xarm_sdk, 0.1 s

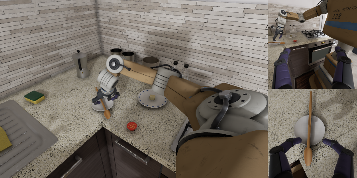R 537 -477 60, 43 -25 -87, -50 -86 0, 58, tips 0 -38 137, 0 37 137. L 342 76 211, -45 -88 -13, -89 44 7, 126, tips 0 75 146, 0 -74 147. Camera 70 -72 567, 47 -67 -58, -82 -58 0
right.set_servo_cartesian([536.9, -476.6, 60.3, -179.7, -30.0, -30.2])
right.set_gripper_position(388)
right.move_thumb(0.0, -37.6, 136.6)
right.move_index(0.0, 36.6, 137.2)
left.set_servo_cartesian([342.4, 76.0, 210.5, 152.3, -81.4, -89.0])
left.set_gripper_position(850)
left.move_thumb(0.0, 74.5, 146.0)
left.move_index(0.0, -74.1, 146.5)

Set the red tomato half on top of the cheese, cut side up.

right.set_servo_cartesian([484.7, -470.5, 61.8, -179.8, -33.7, -29.7])
right.set_gripper_position(393)
right.move_thumb(0.0, -37.7, 136.7)
right.move_index(0.0, 37.3, 137.3)
left.set_servo_cartesian([341.6, 75.7, 210.7, 152.6, -81.4, -89.3])
